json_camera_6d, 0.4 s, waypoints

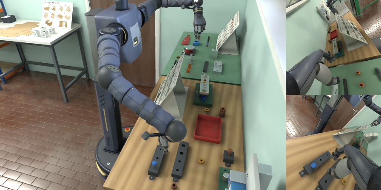R 89 218 983, 3 80 59, -12 -59 80, 33, tips 15 23 125, 24 70 126, 7 71 125, -10 40 66, -21 39 60. L 369 -418 1614, 4 83 56, -2 -56 83, 57, tips 15 -11 124, 24 -82 125, 6 -83 126, -10 -40 66, -21 -40 59. Base. Camera 1672, -4 -83 -56
{"right": {"position": [0.089, 0.218, 0.983], "rotation": [-0.992, 0.097, -0.082, -0.123, -0.588, 0.800], "gripper": 0.033, "thumb": [0.015, 0.023, 0.125], "index": [0.024, 0.070, 0.126], "middle": [0.007, 0.071, 0.125], "ring": [-0.010, 0.040, 0.066], "little": [-0.021, 0.039, 0.060]}, "left": {"position": [0.369, -0.418, 1.614], "rotation": [-0.999, 0.043, 0.002, -0.022, -0.562, 0.827], "gripper": 0.057, "thumb": [0.015, -0.011, 0.124], "index": [0.024, -0.082, 0.125], "middle": [0.006, -0.083, 0.126], "ring": [-0.010, -0.040, 0.066], "little": [-0.021, -0.040, 0.059]}, "base": [0.000, 0.000, 0.000]}

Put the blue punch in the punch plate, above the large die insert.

{"right": {"position": [0.047, 0.261, 0.986], "rotation": [-0.999, 0.034, 0.004, -0.017, -0.591, 0.807], "gripper": 0.033, "thumb": [0.015, 0.022, 0.124], "index": [0.024, 0.071, 0.125], "middle": [0.007, 0.071, 0.125], "ring": [-0.010, 0.040, 0.066], "little": [-0.021, 0.039, 0.060]}, "left": {"position": [0.369, -0.418, 1.614], "rotation": [-0.999, 0.043, 0.003, -0.022, -0.562, 0.827], "gripper": 0.057, "thumb": [0.015, -0.011, 0.124], "index": [0.024, -0.082, 0.125], "middle": [0.006, -0.083, 0.126], "ring": [-0.010, -0.040, 0.065], "little": [-0.021, -0.040, 0.059]}, "base": [0.000, 0.000, 0.000]}
